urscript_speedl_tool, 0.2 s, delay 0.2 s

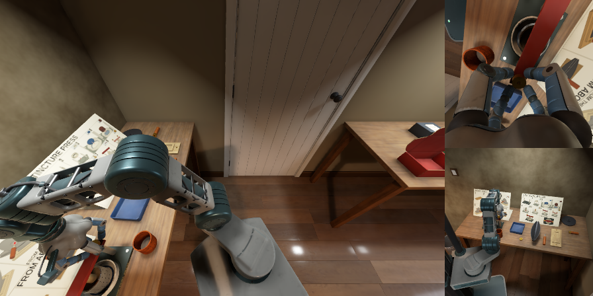R -424 569 111, 1 100 0, -93 1 36, 35, tips 0 -27 158, 27 0 157, 0 27 157, -27 0 157. Base. Camera 715, 0 72 70, 100 0 0

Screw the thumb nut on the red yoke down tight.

speedl(in_tool([0.001, -0.003, 0.000, -0.03, -0.01, -1.99]), a=5)
rq_move(200)
set_thumb([0.000, 0.000, 0.000])
set_index([0.000, 0.000, 0.000])
set_middle([0.000, 0.000, 0.000])
set_ring([0.000, 0.000, 0.000])
set_base([0.000, 0.000, 0.00])
